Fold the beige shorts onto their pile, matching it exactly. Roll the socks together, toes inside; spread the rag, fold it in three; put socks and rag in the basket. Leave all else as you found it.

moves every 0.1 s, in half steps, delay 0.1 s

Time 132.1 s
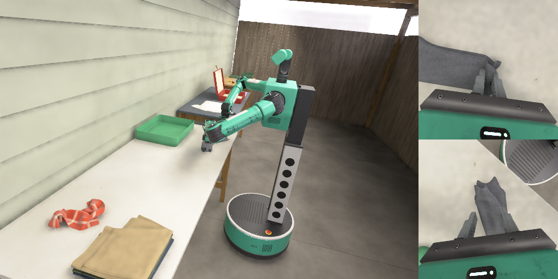C523 R547692742500600500552500415050e585597818 L515708677500600501499501400010e524634587

L502504504498500500495
L502506506500500500495
L502504504
hold
hold
hold
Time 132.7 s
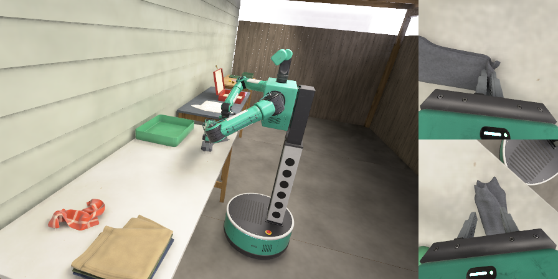C523 R547692742500600500552500415050e585597818 L515708678500600500499500400007e524634588

R500494502500500500503 L502496504
R498490504500502500504 L502486506
R497486506 L503476510500498500500
R497482508500504500500 L503466510
R495478510500504500500 L503460512
R493478511500504500504 L503458512500498500500
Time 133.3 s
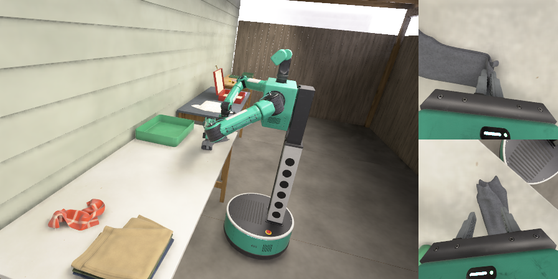C523 R546689744500600500550500414054e587595819 L515703680500600500499500400007e522632589

R493476511500504500500 L501454514
R493476513500504500500 L499450516500498498500
R493474513500506500500 L499446516498496498500
R493474513 L499444516498496500500e484474519
R493476513500504500500 L498442520500496502500
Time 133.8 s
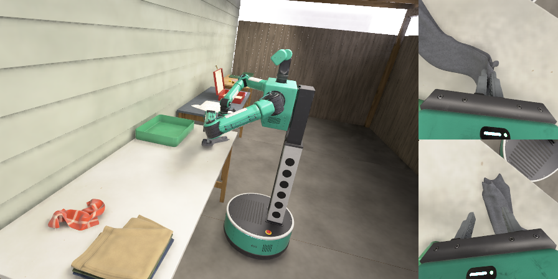C523 R544683747500600499547499412058e590591821 L515690685501600499502499400007e519628593

R493478511502504500503 L496440520500498504500
R493478509502504500500 L494438523500498504500
R495480508500504500500 L492438523500496504500
R497484506 L490434525500496504500
R498488504500502500500 L488434525498496506500
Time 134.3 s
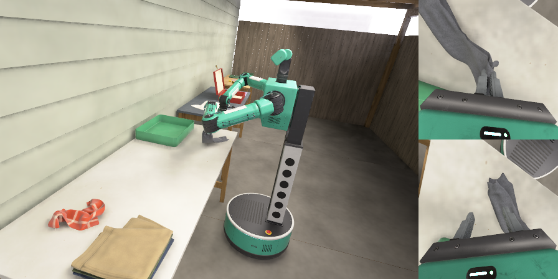C523 R542678750500600500544500410061e591589822 L513674691497600500504500400007e515621599

L486432523498496506500e483462532
Re496494498 L486434523500496506500e489478517
R502498500 L484432523500496506500e486462529
L484432523
L482430522498496504500
